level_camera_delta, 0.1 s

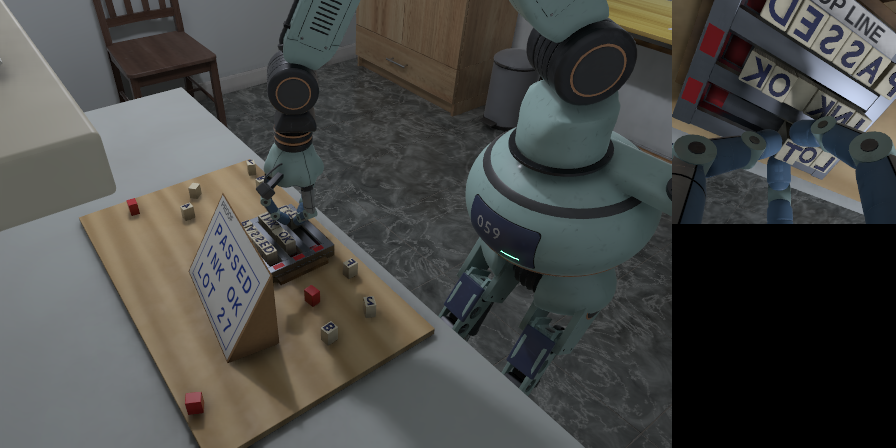R -73 572 740, -4 100 4, -58 -6 82, 13, tips 0 -11 142, 16 5 145, -15 4 145. Base. Camera 1429, 0 62 78, 100 0 0

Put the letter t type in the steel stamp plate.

R499504502500500500487t500500501i488498495m511498495 B500500500
